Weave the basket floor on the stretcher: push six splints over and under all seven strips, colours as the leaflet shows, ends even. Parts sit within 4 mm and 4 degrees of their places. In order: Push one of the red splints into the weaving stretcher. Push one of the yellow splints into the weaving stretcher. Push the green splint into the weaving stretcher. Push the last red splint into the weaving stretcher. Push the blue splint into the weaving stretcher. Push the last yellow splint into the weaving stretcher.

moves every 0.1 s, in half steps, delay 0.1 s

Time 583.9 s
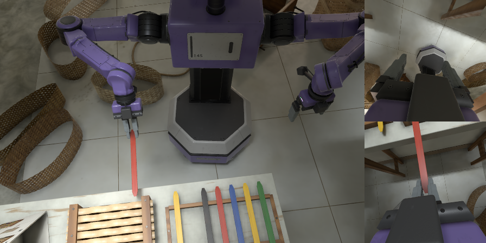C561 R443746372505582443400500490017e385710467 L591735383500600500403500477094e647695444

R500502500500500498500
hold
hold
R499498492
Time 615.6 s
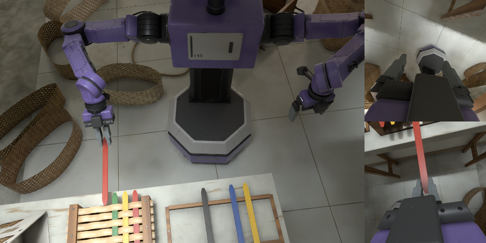C561 R419745365506582443401500490017e385719472 L591735383500600500403500477094e647695444

R501508480
R502504478
R502502474
R503498468
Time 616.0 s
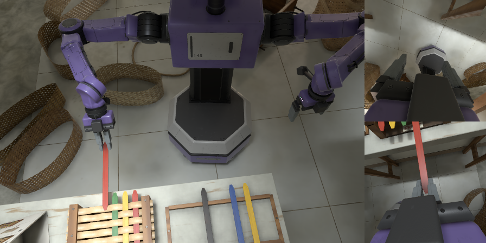C561 R420746361506582443401500490017e385714469 L591735383500600500403500477094e647695444

R504498462
R504498454
R505498444e512446451
R507496434
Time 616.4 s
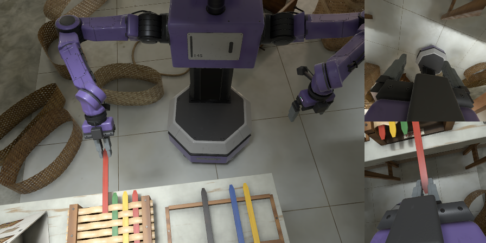C561 R420746355506582443401500490017e385707464 L591735383500600500403500477094e647695444

R508498424
R508498416
R507498410
R507498406498502500500
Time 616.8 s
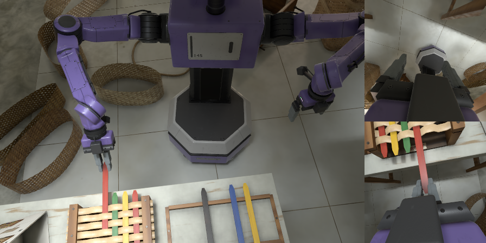C561 R422746339506582444401500490017e391694449 L591735383500600500403500477094e647695444

R509498408
R508498412
R507498424e539496434
R507500434
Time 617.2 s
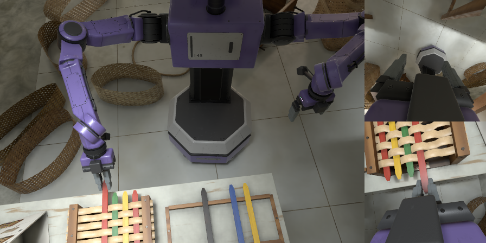C561 R423746324506582443400500490017e400690436 L591735383500600500403500477094e647695444

R504500452
R502498464
R500500476
R501500484
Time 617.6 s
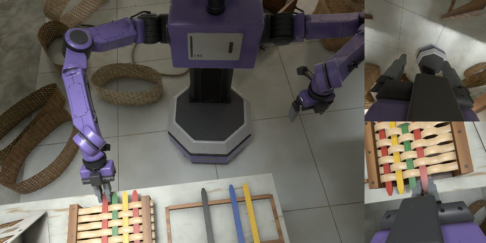C561 R424746317506582443400500491017e404691429 L591735383500600500403500477094e647695444

R501500492
hold
hold
hold
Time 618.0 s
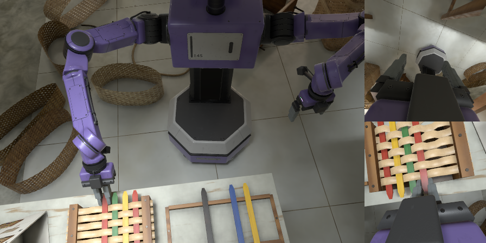C561 R424746315505582443400500491017e404691428 L591735383500600500403500477094e647695444

R500500500500500500510
R500500500500500500503
R500498500
R500486500
R500472500
